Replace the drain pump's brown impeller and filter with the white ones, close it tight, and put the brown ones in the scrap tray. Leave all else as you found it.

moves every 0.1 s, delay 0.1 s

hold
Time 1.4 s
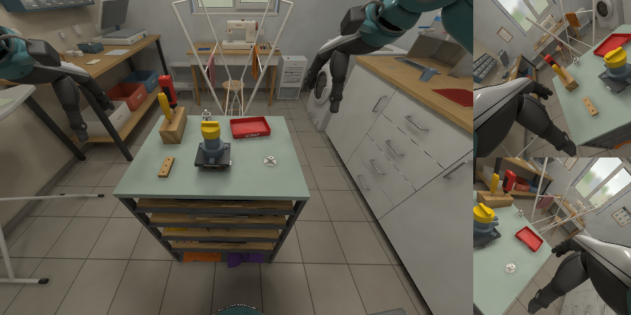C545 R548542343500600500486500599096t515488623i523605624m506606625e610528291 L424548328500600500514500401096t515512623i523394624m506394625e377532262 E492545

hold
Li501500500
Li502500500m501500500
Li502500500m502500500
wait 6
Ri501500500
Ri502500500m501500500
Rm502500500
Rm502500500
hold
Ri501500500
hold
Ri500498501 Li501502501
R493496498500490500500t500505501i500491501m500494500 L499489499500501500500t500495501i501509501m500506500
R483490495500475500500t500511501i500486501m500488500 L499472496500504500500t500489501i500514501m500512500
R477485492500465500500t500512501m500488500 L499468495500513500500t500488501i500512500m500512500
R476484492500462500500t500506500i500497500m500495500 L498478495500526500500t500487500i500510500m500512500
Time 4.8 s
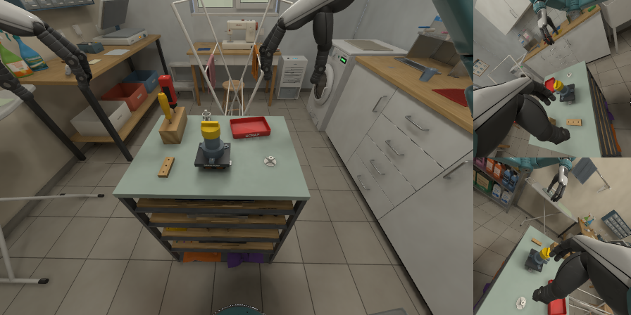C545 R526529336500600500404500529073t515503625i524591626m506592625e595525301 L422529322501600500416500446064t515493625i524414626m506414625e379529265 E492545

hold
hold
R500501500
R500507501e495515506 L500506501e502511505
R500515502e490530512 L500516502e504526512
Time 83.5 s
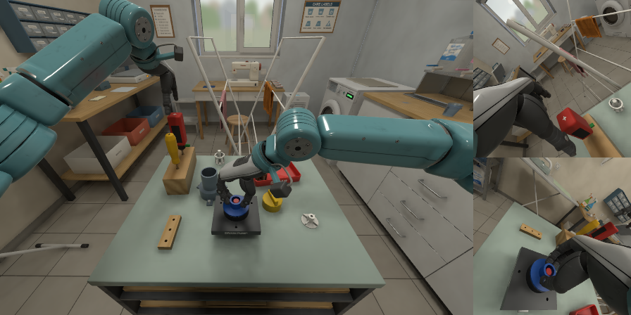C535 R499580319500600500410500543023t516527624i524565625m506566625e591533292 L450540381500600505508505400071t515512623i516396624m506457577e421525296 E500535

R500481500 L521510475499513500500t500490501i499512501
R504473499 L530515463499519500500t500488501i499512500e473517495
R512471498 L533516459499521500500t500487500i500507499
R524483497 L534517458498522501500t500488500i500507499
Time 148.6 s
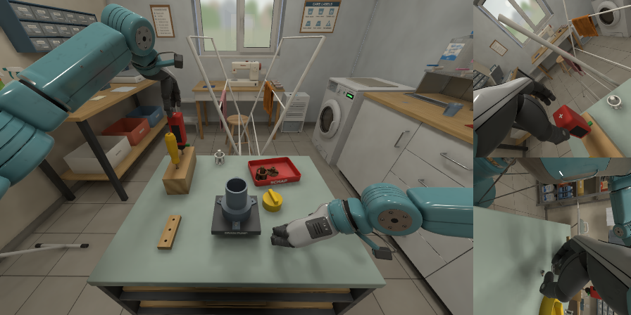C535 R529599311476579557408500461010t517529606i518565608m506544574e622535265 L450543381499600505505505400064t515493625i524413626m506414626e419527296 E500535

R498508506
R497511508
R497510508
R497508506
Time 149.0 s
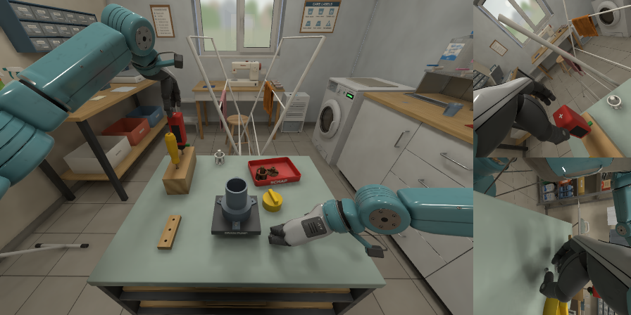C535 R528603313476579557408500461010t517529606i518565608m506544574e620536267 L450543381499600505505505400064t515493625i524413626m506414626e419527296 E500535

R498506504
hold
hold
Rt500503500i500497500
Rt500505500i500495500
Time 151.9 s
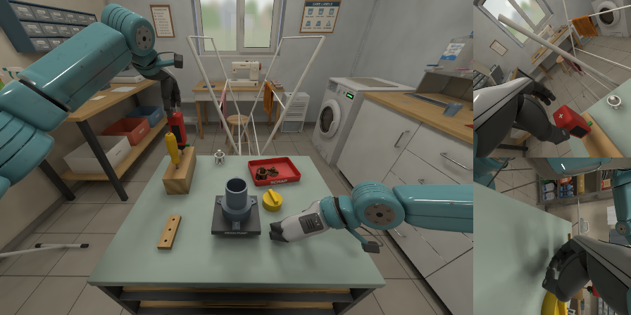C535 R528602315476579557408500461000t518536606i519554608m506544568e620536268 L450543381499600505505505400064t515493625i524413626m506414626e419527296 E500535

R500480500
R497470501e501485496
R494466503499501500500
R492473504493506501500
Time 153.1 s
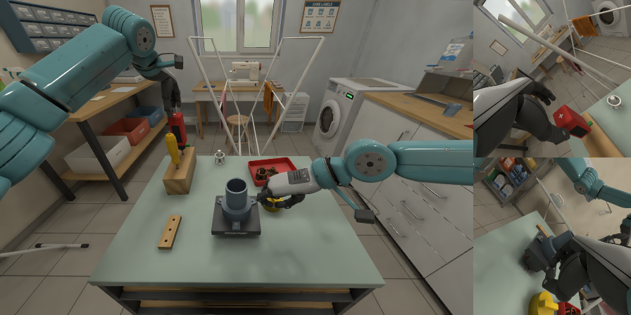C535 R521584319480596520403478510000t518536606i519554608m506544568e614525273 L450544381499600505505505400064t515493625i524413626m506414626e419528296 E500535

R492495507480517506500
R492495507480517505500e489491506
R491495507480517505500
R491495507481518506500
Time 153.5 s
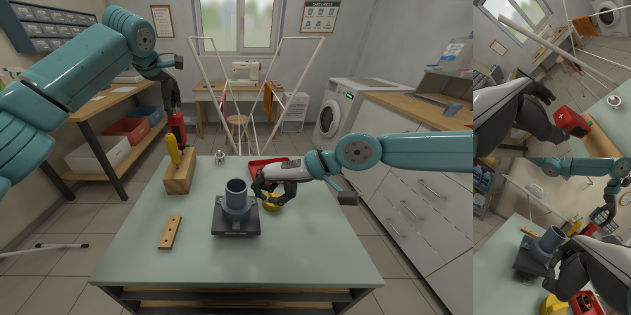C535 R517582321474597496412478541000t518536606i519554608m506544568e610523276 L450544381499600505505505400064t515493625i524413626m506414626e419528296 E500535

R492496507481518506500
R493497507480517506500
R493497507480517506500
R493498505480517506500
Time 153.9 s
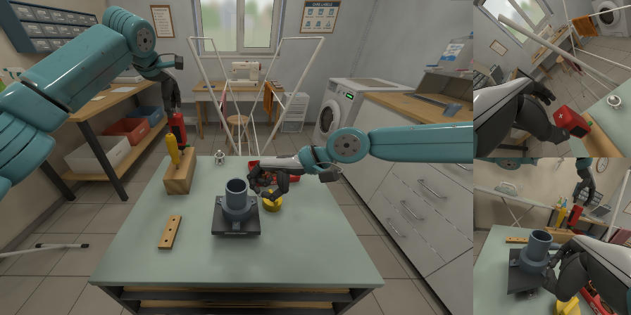C535 R513580323462589477428487568000t518536606i519554608m506544568e606521279 L450544381499600505505505400064t515493625i524413626m506414626e419528296 E500535

R494500505481516505500e496504505
R495508504485512504500e497509506
R495515504491508503500e497511506
R497516502496504501500
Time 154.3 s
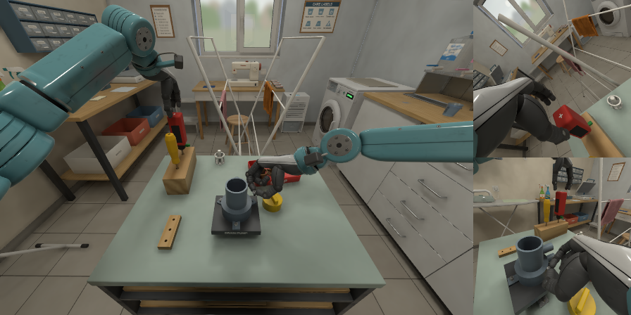C535 R510581324450579465444501583000t518536606i519554608m506544568e604521281 L450544381499600505505505400064t515493625i524413626m506414626e419527296 E500535

R499513500
R500508499500501500500
R500503500
R500500500500500500500
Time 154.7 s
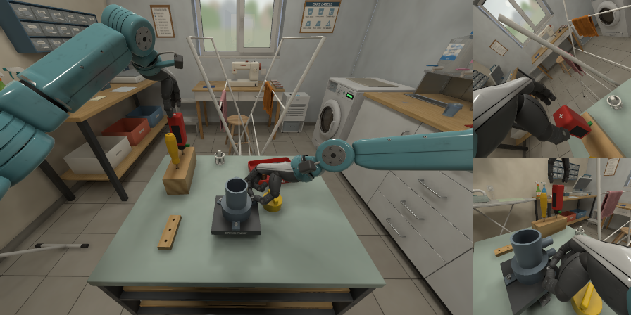C535 R509586325448578464446503584000t518536606i519554608m506544568e603524282 L450544381499600505505505400064t515493625i524413626m506414626e419527296 E500535

R500500500
hold
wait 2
R500500501499500503500
R500501502498500506500
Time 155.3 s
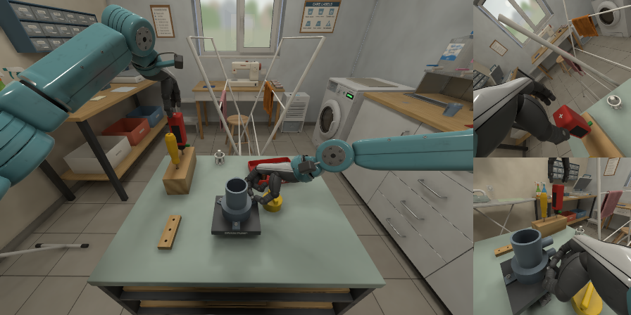C535 R509586325448578464446502584000t518536606i519554608m506544568e603524282 L450544381499600505505505400064t515493625i524413626m506414626e419527296 E500535

R501502503497500507500
R501502503497500507500
R501502502498500507500
R501502501498500507500
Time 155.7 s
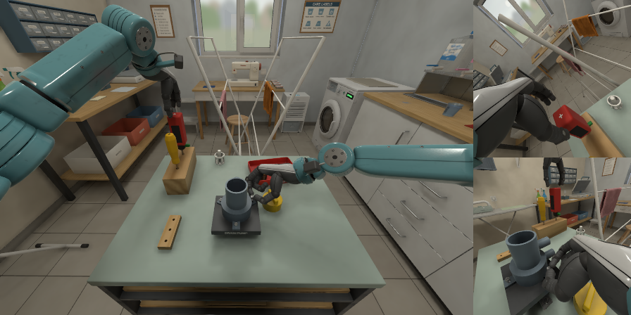C535 R509586326441571461446500584000t518536606i519554608m506544568e606533282 L450544381499600505505505400064t515493625i524413626m506414626e419527296 E500535

R501503501
R500503501
hold
hold
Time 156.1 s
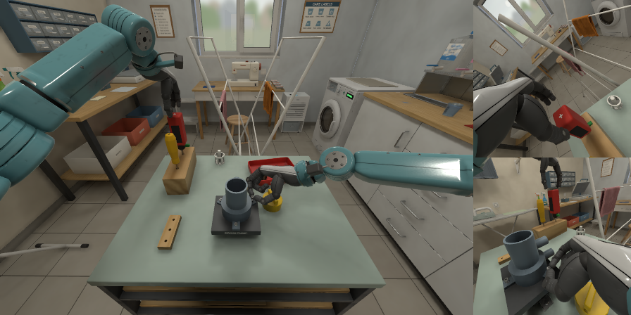C535 R509587326437567460446499584000t518536606i519554608m506544568e608538282 L450544381499600505505505400064t515493625i524413626m506414626e419527296 E500535

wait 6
R500501499
hold
hold
hold
R500501500
R500502500
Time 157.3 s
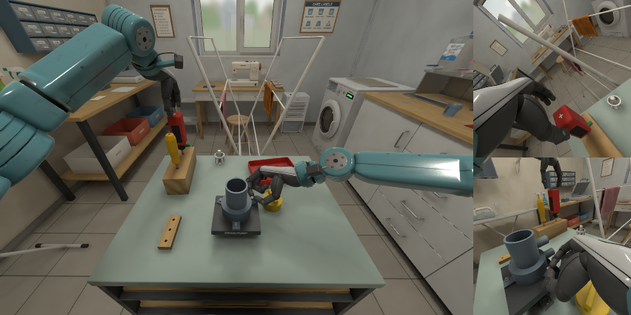C535 R509587326437567460446499584000t518536606i519554608m506544568e608538282 L450544381499600505505505400064t515493625i524413626m506414626e419527296 E500535

R500502500
R500502500
R500502500
hold
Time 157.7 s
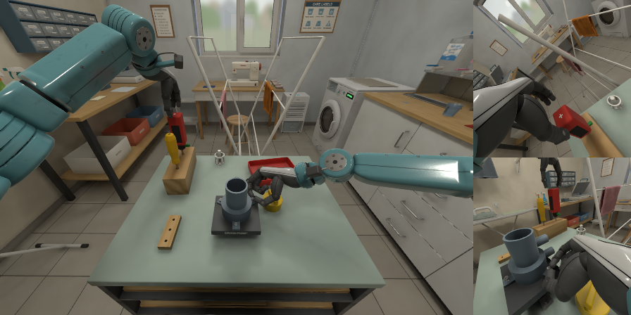C535 R509588326437567460446499584000t518536606i519554608m506544568e608539282 L450544381499600505505505400064t515493625i524413626m506414626e419527296 E500535

hold
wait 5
Rt501501500i500499499
Rt499500500i500499500
Rt500499500i500501500
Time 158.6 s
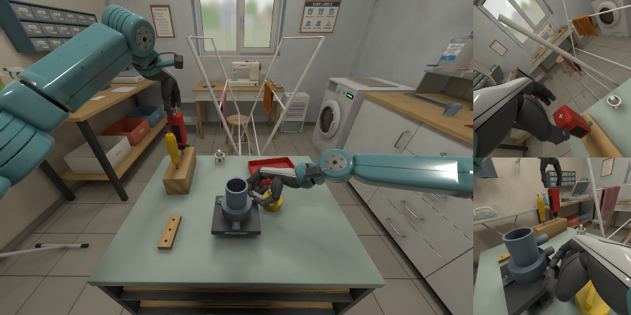C535 R509588326437567460446499584000t518535606i519554608m506544568e608539282 L450544381499600505505505400064t515493625i524413626m506414626e419527296 E500535

Rt500498500i500502500
Rt500497500i500503500
Rt500493502i499510500m500500503
Rt500494500m500500505
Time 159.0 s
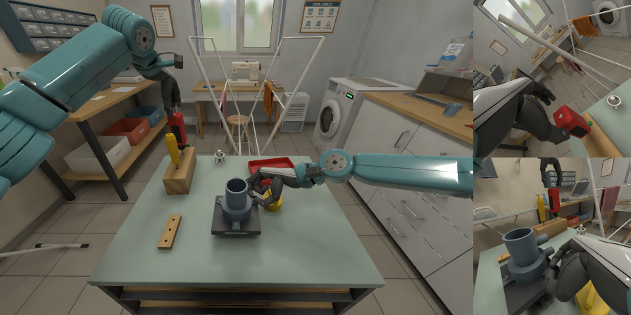C535 R509588326437567460446499584001t518534606i519556608m506544568e608539282 L450544381499600505505505400064t515493625i524413626m506414626e419527296 E500535

Rt500497500i499507500m500500505
Rt500500499
Rm500500502
R501497501
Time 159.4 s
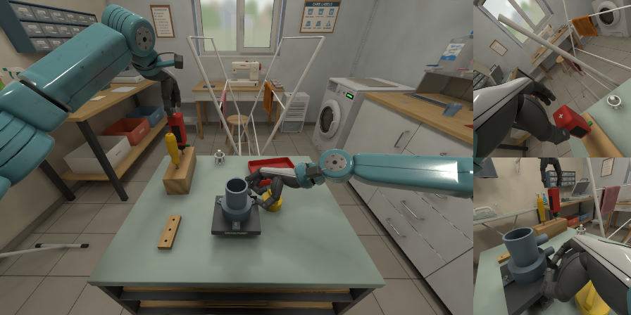C535 R509588326437567460446499584010t517529606i518565608m506543573e608539282 L450544381499600505505505400064t515493625i524413626m506414626e419527296 E500535

R502490502i499500499
R504485502
R505483503
R504487502
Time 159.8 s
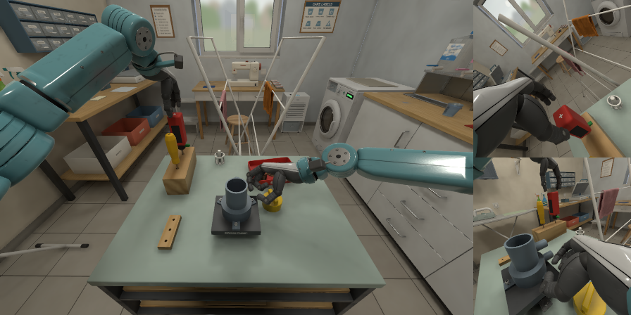C535 R510584327437567460446499584010t518529606i518565607m506543574e608537281 L450544381499600505505505400064t515493625i524413626m506414626e419527296 E500535

hold
hold
hold
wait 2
L500509500
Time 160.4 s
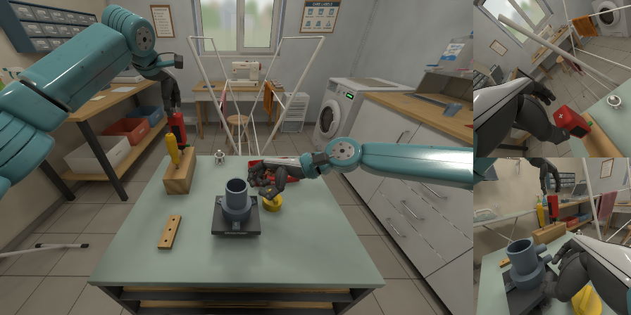C535 R511582327437567460446499584010t518529606i518565607m506543574e609536280 L450544381499600505505505400064t515493625i524413626m506414626e419527296 E500535

L500519500501500501500
L500528501
L499533501
L500536500
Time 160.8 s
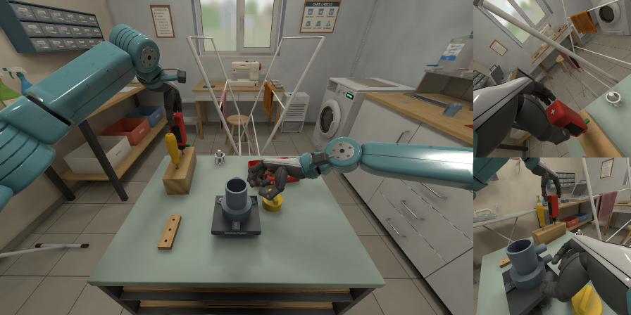C535 R511582327437567460446499584010t518529606i518565607m506543574e609536280 L450552381498600506505506400064t515493625i524413626m506414626e417532296 E500535

L499535500
L500526500
L500517500
L500508500
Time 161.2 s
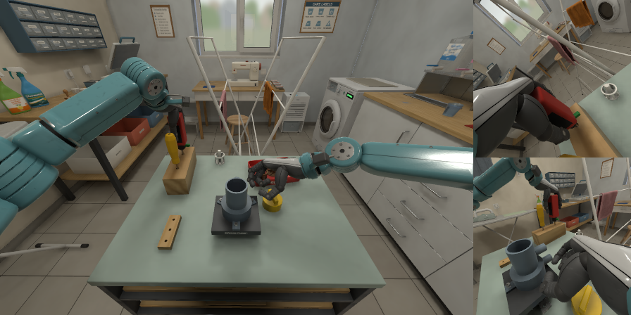C535 R511582327437567460446499584010t518529606i518565607m506543574e609536280 L449565381498600506505506400064t515493625i524413626m506414626e413540296 E500535

hold
Li500501500
Lt500496500i500498500m500505500
hold
Lt500496500m500505500
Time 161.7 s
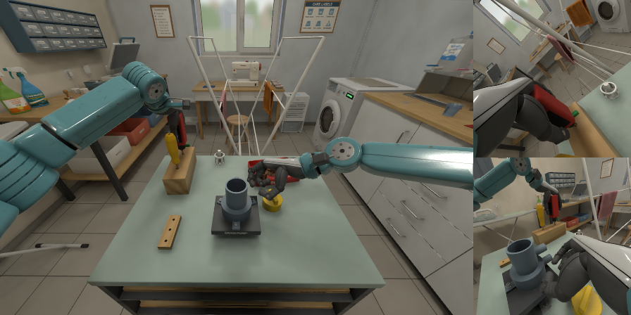C535 R511582327437567460446499584010t518529606i518565607m506543574e609536280 L449567381498600506505506400062t515491625i524412626m506416626e413542296 E500535

Lt500496500i500499500m500505500
Lt500496500i500498500m500505500
Lt500496500m500505500
Lt500496500m500506500
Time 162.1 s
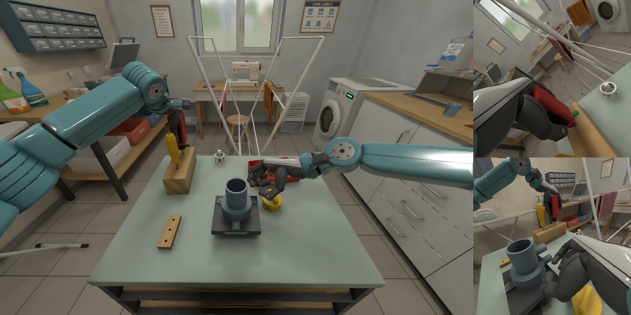C535 R511582327437567460446499584010t518529606i518565607m506543574e609536280 L449567381498600506505506400055t515486625i524410626m506422626e413542296 E500535

Lt500496500i500499500m500505500
Li500499500m500506500
Lt500497500i500498500m500506500
Lt500497499i500501500m500502499
Lt501487497i500506500m500506497
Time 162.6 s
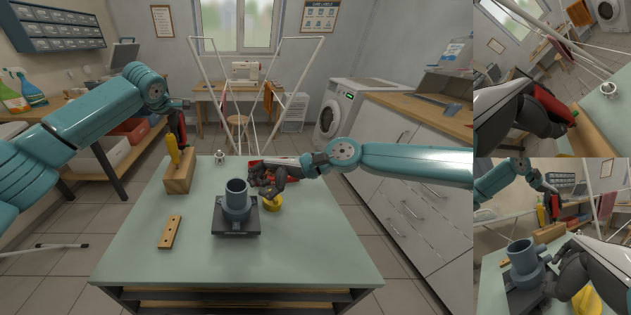C535 R511582327437567460446499584010t518529606i518565607m506543574e609536280 L449567381498600506505507400049t515483625i524408626m506428626e413542296 E500535

Lt501477495i499512500m500511496
Lt502476494i499511500m500513495
Lt502474494i500508500m499516495
Lt502473493m499518495
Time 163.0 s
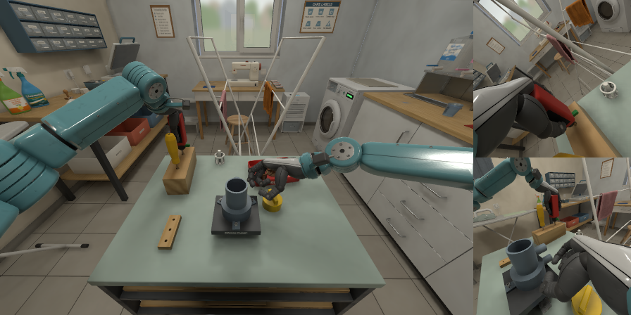C535 R511582327437567460446499584010t518529606i518565607m506543574e609536280 L449567381498600506505506400041t516480624i523420626m507428625e413542296 E500535

Li500501500
Lm500518494
Lt501473492
R502497502 L500494501
R505492504 L500482501e502487500
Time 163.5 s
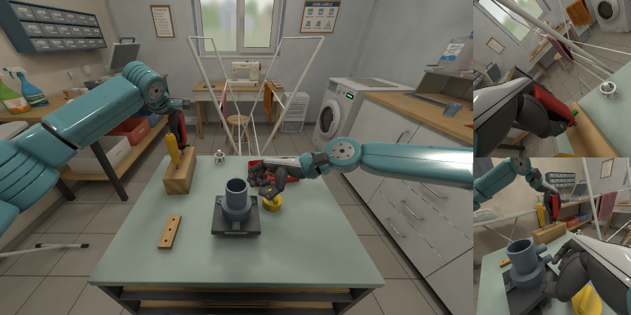C535 R511582327437567460446499584010t518529606i518565607m506543574e609536280 L449566381498600506505506400039t516479624i523421626m507429626e413542296 E500535

R508488505 L500471500
R510487505 L500467500
R505479505499499501500t499494500i499506500 L500469500
R496463505498499503500t499489501i499511500 L501468501
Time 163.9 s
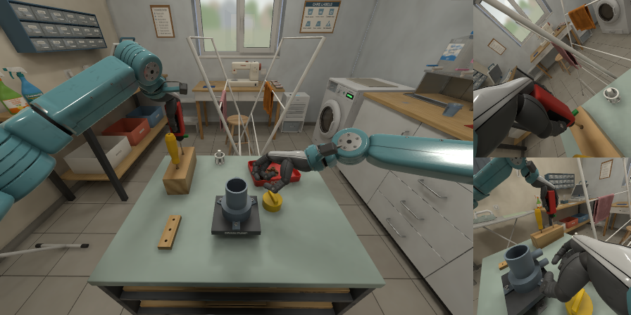C535 R515576329437567460446499584010t518529606i517565607m506543574e610535279 L449556381498600506505506400039t517479624i523421626m507429626e415536296 E500535

R485453505496497506500t498487504i498515505e489495509 L505469493500503500500
R475453507492495510500t497484511i498517513e481509517 L513473479500509500500
R469458509489493513500t498484515i499514516e473520523 L521481467501515500500t499474492i501500499
R467460510489493514500t500481513i500515511e466523525 L526488461500519500500
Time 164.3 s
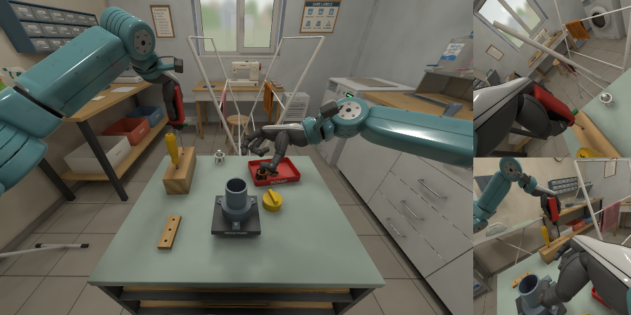C535 R507557332433556451441500581036t515512614i515585618m506543574e605534283 L453544376499600506496506400039t517479624i523421626m507428626e416530296 E500535

R474468507492495511500i501508505e471518519 L528492457499520500500
R488484503496498505500i500506501 L529493456499521499500
R498497500t500497500i500503500 L530493456499521499500
L529493456499521500500e493501497
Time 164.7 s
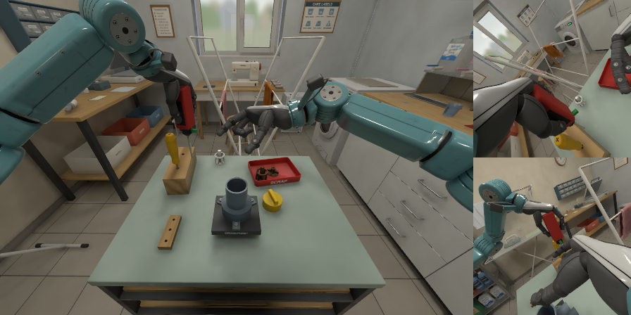C535 R498546334431543442436500577058t516497625i515597625m506543574e595541291 L465540358501600506467506406039t517479624i524421625m507428626e409531293 E500535

L529493456499521500500e496499498
L529493456499521499500e500499500
L530493456498521499500e502501501
L529494456498521500500e507498503
